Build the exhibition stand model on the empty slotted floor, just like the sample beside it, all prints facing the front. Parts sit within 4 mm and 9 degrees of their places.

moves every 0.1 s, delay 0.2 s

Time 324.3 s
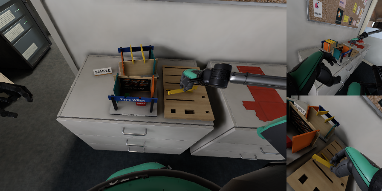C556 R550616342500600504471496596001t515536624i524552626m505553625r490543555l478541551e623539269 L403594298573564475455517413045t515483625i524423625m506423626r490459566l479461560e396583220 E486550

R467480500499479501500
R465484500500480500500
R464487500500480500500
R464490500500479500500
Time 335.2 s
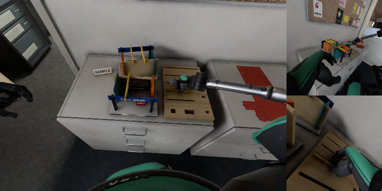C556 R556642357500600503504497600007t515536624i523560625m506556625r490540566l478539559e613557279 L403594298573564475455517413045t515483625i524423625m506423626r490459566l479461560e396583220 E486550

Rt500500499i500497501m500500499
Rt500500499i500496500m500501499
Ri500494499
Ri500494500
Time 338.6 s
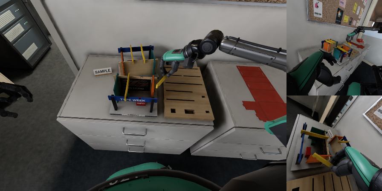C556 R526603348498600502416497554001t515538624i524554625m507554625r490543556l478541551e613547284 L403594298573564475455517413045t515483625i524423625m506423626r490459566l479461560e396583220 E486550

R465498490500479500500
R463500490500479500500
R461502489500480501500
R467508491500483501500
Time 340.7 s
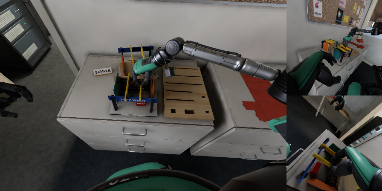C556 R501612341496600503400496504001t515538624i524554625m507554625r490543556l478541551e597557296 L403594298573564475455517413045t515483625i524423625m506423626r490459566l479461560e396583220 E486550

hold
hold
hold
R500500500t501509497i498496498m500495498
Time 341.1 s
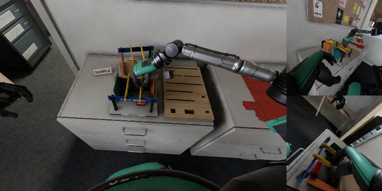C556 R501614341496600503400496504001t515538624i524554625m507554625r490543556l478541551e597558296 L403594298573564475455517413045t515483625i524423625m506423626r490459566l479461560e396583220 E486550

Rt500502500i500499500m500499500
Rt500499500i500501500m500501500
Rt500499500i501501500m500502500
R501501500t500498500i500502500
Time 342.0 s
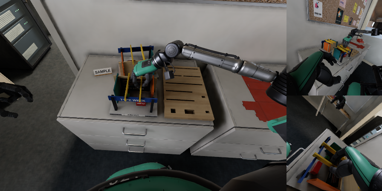C556 R501614341496600503400496504018t515530625i524563625m507563625r490541557l478540552e597558295 L403594298573564475455517413045t515483625i524423625m506423626r490459566l479461560e396583220 E486550

hold
Ri499501500r500500502l500501503
R500499500i499501500m499501500r500500502
R500497500t500494500i500506500m499507500r500500502l500500503
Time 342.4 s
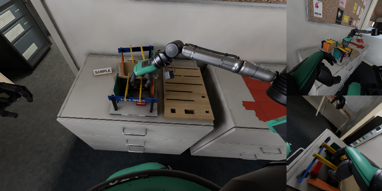C556 R501614341496600503400496504036t515521625i524572625m507572625r490540562l479539556e597558295 L403594298573564475455517413045t515483625i524423625m506423626r490459566l479461560e396583220 E486550

R500494500t500488500i500512500m500512500r500500502
R500490499t500484500i500516500m500516500r500500502
R501485499501500499500t500482500i500517500m500517500r500500502
R507477499506500499500i500512500m500513500
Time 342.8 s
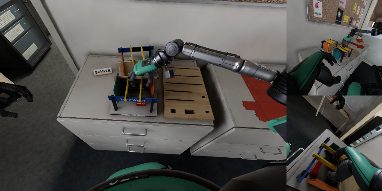C556 R501612341496600503400496504058t515511625i524584625m506583625r490540565l478539559e597557296 L403594298573564475455517413045t515483625i524423625m506423626r490459566l479461560e396583220 E486550

R514470498511500499500
R523470497516500498500
R529475497518500498500
R532480497518500498500
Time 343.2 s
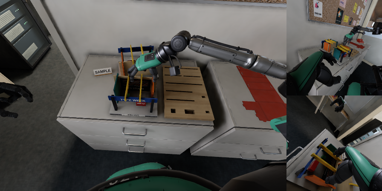C556 R506602341497599517400497504083t515498625i524595625m506596625r490540566l478539559e604552292 L403594298573564475455517413045t515483625i524423625m506423626r490459566l479461560e397583220 E486550

R531482497518500498500
R530483498518501498500
R530484498518501497500
R531484498518500497500
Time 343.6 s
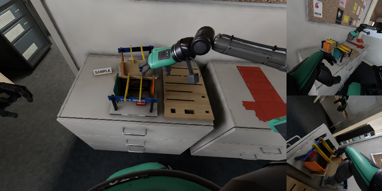C556 R518594341500591542400498504083t515498625i524595625m506596625r490540566l478539559e616544281 L403594298573564475455517413045t515483625i524423625m506423626r490459566l479461560e396583220 E486550

R532484498518500498500
R534485498518500498500
R534486499517500498500
R527496499514500498500
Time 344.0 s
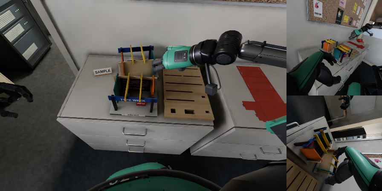C556 R531587341502578563400500504083t515498625i524595625m506596625r490540566l478539559e624534267 L403594298573564475455517413045t515483625i524423625m506423626r490459566l479461560e396583220 E486550

R517506499510500499500
R508508500505500499500
R502504500
hold
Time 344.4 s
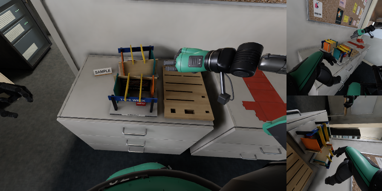C556 R539587342503567574400501504083t515498625i524595625m506596625r490540566l478539559e626528259 L403594299573564475455517413045t515483625i524423625m506423626r490459566l479461560e396583220 E486550

hold
hold
hold
hold
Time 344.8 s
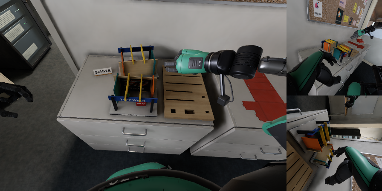C556 R539587341504567574400501504083t515498625i524595625m506596625r490540566l478539559e627528259 L403594298573564475455517413045t515483625i524423625m506423626r490459566l479461560e396583220 E486550

hold
hold
hold
hold
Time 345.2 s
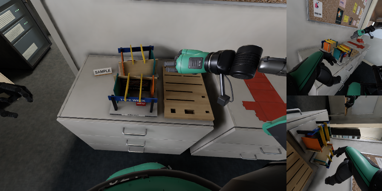C556 R539587341504567574400501504083t515498625i524595625m506596625r490540566l478539559e626528259 L403594298573564475455517413045t515483625i524423625m506423626r490459566l479461560e396583220 E486550

hold
hold
hold
hold
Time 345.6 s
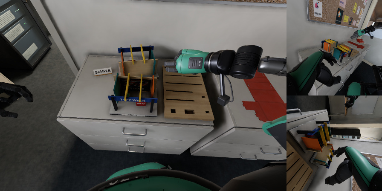C556 R539587341504567574400501504083t515498625i524595625m506596625r490540566l478539559e626528259 L403594298573564475455517413045t515483625i524423625m506423626r490459566l479461560e396583220 E486550

done
